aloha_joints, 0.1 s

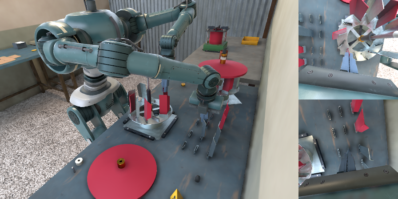R joints 94 10 -116 66 -66 60 -41, 544 -8 108, -1 21 -98, 100 0 -1, 0. L joints 105 34 -112 126 -89 60 -9, 335 59 165, 1 -21 -98, -99 15 -4, 0. Torso joints 406. Base. Camera 663 -596 561, -46 72 -52, 86 51 -6
[1.825, 0.600, -1.953, 2.204, -1.545, 1.045, -0.163, 0.00, 1.647, 0.168, -2.029, 1.148, -1.148, 1.041, -0.724, 0.00, 0.406, 0.000, 0.000, 0.000]

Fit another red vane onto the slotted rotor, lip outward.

[1.809, 0.552, -1.938, 2.125, -1.484, 1.048, -0.449, 0.00, 1.678, 0.184, -2.017, 1.175, -1.140, 1.064, -0.723, 0.00, 0.406, 0.000, 0.000, 0.000]
